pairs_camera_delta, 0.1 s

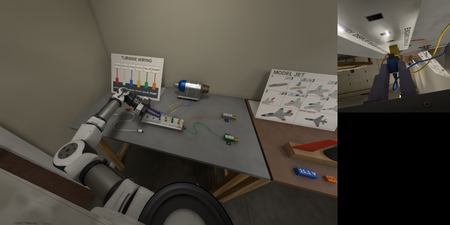R -62 11 661, 86 49 14, 27 -67 69, 16. Camera 547, 0 -71 -70

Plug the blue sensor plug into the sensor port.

position x=-2 y=+1 z=+4 rotation rx=+0.5 ry=-0.4 rz=+0.4 grip=-16
